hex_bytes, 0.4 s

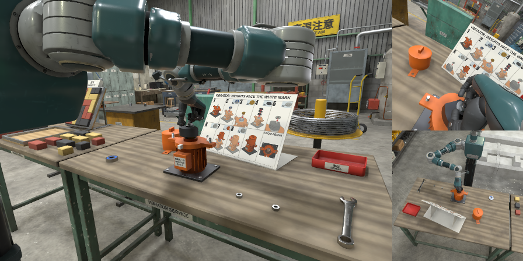R -41 166 783, -18 98 12, 54 0 84, 15, tips 17 26 106, 17 68 108, 7 43 74, -10 40 66, -21 39 59. Base. Camera 1190, -1 23 97, 100 4 0

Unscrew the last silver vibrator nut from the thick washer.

6AA8177AB8027EB805D7F8008008008008008008007FF80E800800800800800800801802804
